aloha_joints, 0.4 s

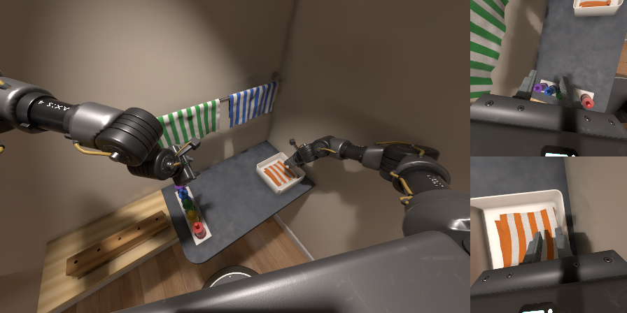R joints 60 51 -89 77 -34 -21 78, 622 -424 77, 48 3 -87, 40 -90 19, 26. L joints 106 16 -107 132 -68 -32 129, 483 63 335, 51 -26 -82, -84 -32 -43, 45. Torso joints 879. Base. Head -11 49. Camera 127 -16 772, 65 -13 -75, -20 -98 0
[1.851, 0.282, -1.872, 2.303, -1.191, -0.559, 2.244, 0.41, 1.043, 0.886, -1.546, 1.343, -0.600, -0.364, 1.353, 0.23, 0.879, 0.000, 0.000, 0.000, -0.199, 0.851]

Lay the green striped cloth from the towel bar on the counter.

[1.854, 0.281, -1.871, 2.305, -1.193, -0.556, 2.247, 0.41, 1.159, 0.894, -1.520, 1.468, -0.835, -0.410, 1.509, 0.28, 0.878, 0.000, 0.000, 0.000, -0.199, 0.851]
